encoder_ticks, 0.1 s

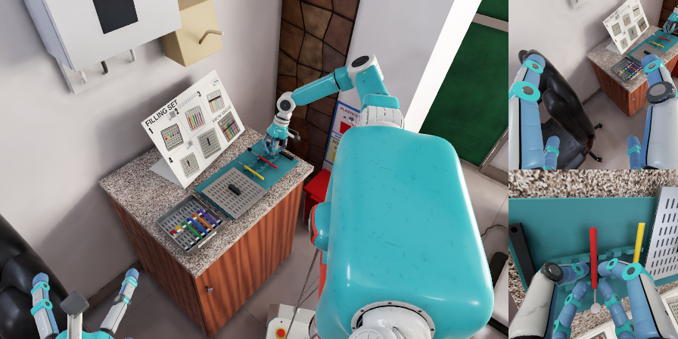R joints 0 86 -33 93 105 -47 -20, 328 -538 833, 18 28 -94, 95 19 24, 20, tips 0 -16 123, 17 0 123, 0 17 123, -17 0 123. L joints 48 74 7 102 -67 85 -77, 441 330 1340, 47 -71 -52, -62 -69 38, 126, tips 0 73 123, 73 0 123, 0 -73 123, -73 0 123. Torso joints 510. Base. Camera 202 442 1792, 13 -66 -74, -98 -21 1
2050,3032,1677,3104,3245,1515,1817,20,0,-16,123,17,0,123,0,17,123,-17,0,123,2590,2895,2127,3208,1290,3015,1177,126,0,73,123,73,0,123,0,-73,123,-73,0,123,510,0,0,2048

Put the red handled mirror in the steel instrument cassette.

2065,3006,1662,3091,3220,1516,1825,19,0,-17,123,16,0,123,0,17,123,-18,0,123,2592,2895,2126,3208,1289,3016,1177,126,0,73,123,73,0,123,0,-73,123,-73,0,123,510,0,0,2048
